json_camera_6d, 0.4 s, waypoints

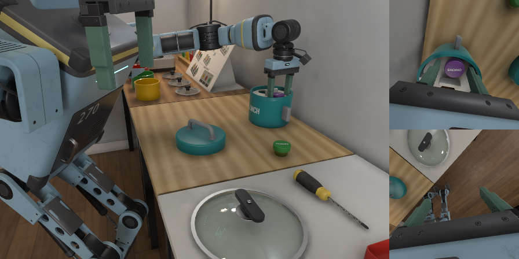R -92 -86 398, 2 90 43, -26 42 -87, 110. L 295 -126 1001, 2 90 43, -91 19 -36, 60. Base. Camera 438, -2 -90 -43
{"right": {"position": [-0.092, -0.086, 0.398], "rotation": [0.966, 0.094, -0.239, -0.257, 0.419, -0.871], "gripper": 0.110}, "left": {"position": [0.295, -0.126, 1.001], "rotation": [0.404, 0.390, -0.827, -0.915, 0.188, -0.358], "gripper": 0.060}, "base": [0.000, 0.000, 0.000]}

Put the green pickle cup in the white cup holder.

{"right": {"position": [-0.093, -0.086, 0.396], "rotation": [0.966, 0.093, -0.240, -0.257, 0.417, -0.872], "gripper": 0.110}, "left": {"position": [0.285, -0.119, 0.938], "rotation": [0.410, 0.386, -0.826, -0.912, 0.193, -0.363], "gripper": 0.060}, "base": [-0.001, 0.000, 0.000]}
